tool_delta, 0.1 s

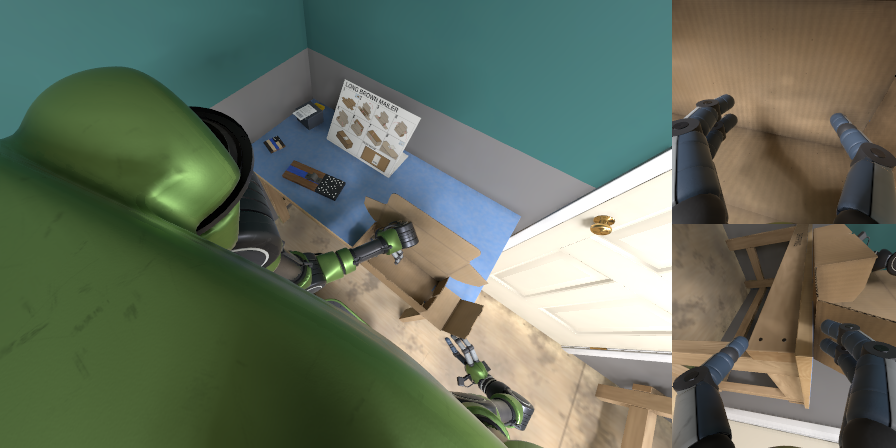R 443 960 -20, -43 21 88, -9 -98 18, 80, tips 0 -49 145, 12 48 146, -12 48 147. L 207 897 308, 17 98 -10, -73 20 66, 106, tips 0 62 146, 12 -61 146, -12 -60 147. Base. Camera 1779, 0 90 44, 100 0 0

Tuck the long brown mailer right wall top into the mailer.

R501510512500500500499t500501500i500500500m500500500 L502504510506500501506t500506499i500500500m500500500 B500500500
